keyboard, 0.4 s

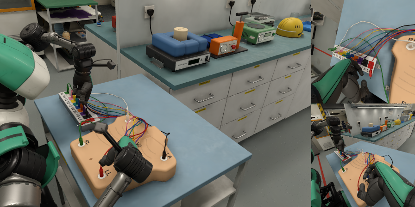R -114 526 539, -62 73 29, 42 0 91, 6, tips 18 32 107, 18 62 108, 7 43 74, -10 41 66, -21 39 59. L -260 561 847, -15 82 -55, 8 -54 -84, 6, tips 18 -32 107, 18 -62 108, 7 -44 74, -10 -40 66, -21 -39 60. Base. Camera 1523, 3 53 84, 100 -5 0

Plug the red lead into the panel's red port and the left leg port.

R> x1 L> a3 f5 s4 i3 q11 j10 x1
